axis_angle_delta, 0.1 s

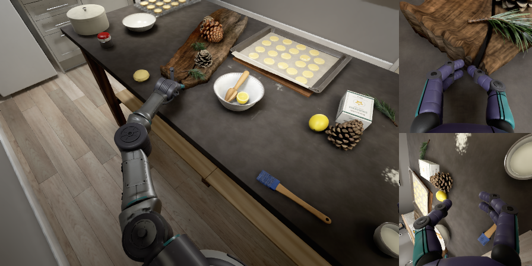R 425 -130 171, 66 14 -74, -63 -43 -64, 34, tips 0 -23 96, 8 22 97, -8 22 97. L 437 593 22, 68 49 -55, 59 -81 -1, 4, tips 0 8 96, 8 -7 97, -8 -7 97. Camera 33 53 556, 43 44 -79, 71 -70 0

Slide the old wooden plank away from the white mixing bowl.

right position: 0.0 0.0 0.0; gripper: 3.3; thumb: 0.0 0.0 0.0; index: 0.0 0.0 0.0; middle: 0.0 0.0 0.0
left position: 0.3 0.1 0.0; rotation: 0.61 -0.79 0.09 0.1; gripper: 0.7; thumb: 0.0 0.3 0.1; index: 0.0 0.0 0.0; middle: 0.0 0.0 0.0
